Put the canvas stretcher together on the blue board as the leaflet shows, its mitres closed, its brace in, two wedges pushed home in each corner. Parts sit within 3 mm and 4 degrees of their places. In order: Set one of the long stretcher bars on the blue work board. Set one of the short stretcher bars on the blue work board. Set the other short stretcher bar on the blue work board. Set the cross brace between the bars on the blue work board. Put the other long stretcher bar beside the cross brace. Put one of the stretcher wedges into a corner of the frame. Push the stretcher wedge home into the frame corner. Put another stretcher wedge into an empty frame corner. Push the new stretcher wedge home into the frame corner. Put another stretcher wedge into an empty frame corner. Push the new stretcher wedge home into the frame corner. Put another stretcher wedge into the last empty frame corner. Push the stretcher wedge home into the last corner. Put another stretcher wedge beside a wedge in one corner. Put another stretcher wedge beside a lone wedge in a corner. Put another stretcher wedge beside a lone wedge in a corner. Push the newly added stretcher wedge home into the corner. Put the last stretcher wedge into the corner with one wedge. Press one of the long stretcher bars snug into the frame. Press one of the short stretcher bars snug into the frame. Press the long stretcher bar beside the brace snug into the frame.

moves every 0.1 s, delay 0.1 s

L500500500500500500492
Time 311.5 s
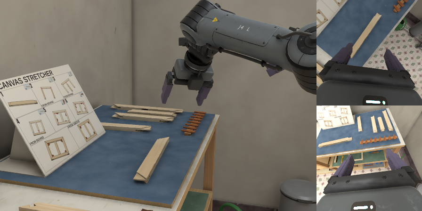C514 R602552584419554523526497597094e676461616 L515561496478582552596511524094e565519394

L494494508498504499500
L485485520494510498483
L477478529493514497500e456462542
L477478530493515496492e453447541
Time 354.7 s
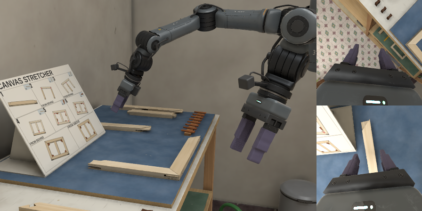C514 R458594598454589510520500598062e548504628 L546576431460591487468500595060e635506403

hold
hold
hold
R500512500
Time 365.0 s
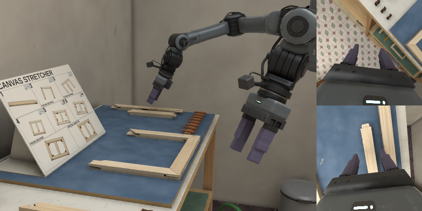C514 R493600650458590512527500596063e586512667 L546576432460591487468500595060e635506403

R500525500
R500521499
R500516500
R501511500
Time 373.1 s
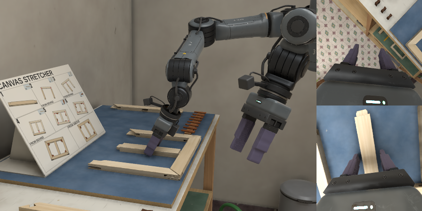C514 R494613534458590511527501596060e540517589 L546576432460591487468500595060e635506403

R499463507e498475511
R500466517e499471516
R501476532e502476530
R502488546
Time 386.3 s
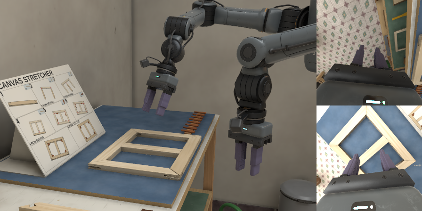C514 R498579533467591475440500580060e544497617 L556598460500600500431500572032e612501421

R516492487500511501500
R510496493500506500500
R504498497500503500500
hold
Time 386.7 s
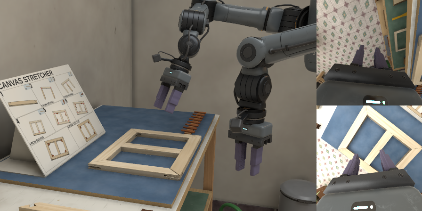C514 R504576528463591479452500588060e543496612 L556598460500600500430500572032e612501421

hold
R500500500
hold
B500501495
B500501487
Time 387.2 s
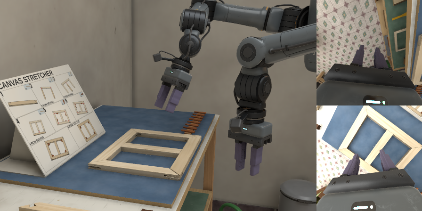C514 R504575528462590480452500588060e543496612 L556598460500600500431500572032e612501421

B501501478
B501501468
B500501460
B500502452
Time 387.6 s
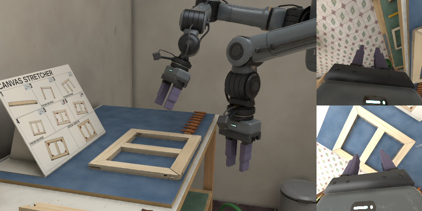C514 R503575539461590483459500591060e548496619 L550598467500600500436500577032e604501424

B500503445
B501503438
B501502433
B501503428
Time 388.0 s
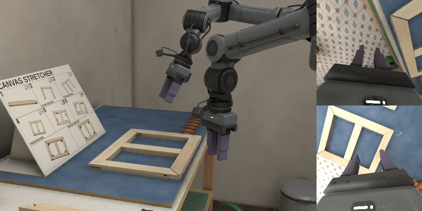C514 R507575570458590491479500598060e568496640 L538598490500600500453500589032e581501437

B501503425
B501503422
B501503421
B501503420
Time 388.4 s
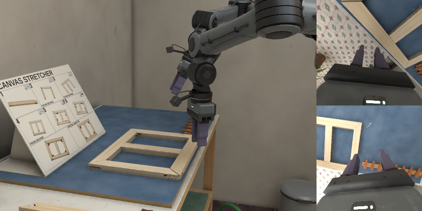C514 R517575599457590500499500600060e587496653 L530598514500600500473500596032e564501451

B500503421
B500503422
B501503425
B501503429
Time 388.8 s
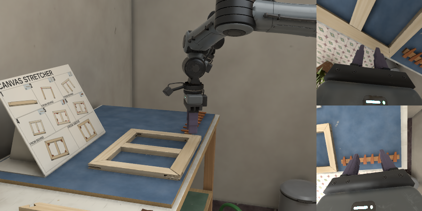C514 R539576633459590511526500597060e625496667 L529598548500600500500500600032e542501482

B501503434
B501503440
B500502447
B500502454
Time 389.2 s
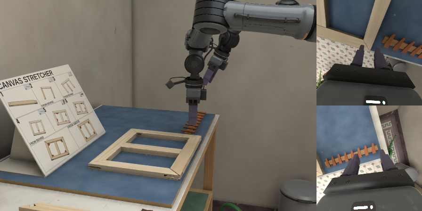C514 R556575651461590518542500591060e644496670 L532598569500600500516500599032e535501499

B500502462
B500501471
B500501480
B501500489
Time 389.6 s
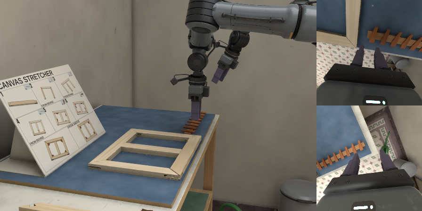C514 R569575661463590522551500586060e661496670 L537598581500600500527500596032e532501513

hold
hold
hold
hold
